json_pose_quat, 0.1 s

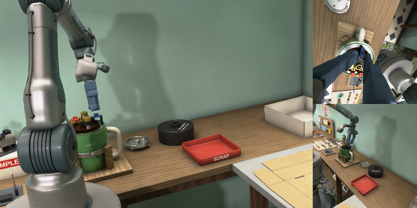R 463 14 238, -25 -13 -96, -85 -44 28, 20. Camera -866 -457 681, 93 17 -31, 15 -98 -10
{"arm": {"position": [0.463, 0.014, 0.238], "rotation": [0.123, 0.846, -0.513, -0.074], "gripper": 0.020}}

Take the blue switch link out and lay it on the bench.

{"arm": {"position": [0.462, 0.012, 0.234]}}
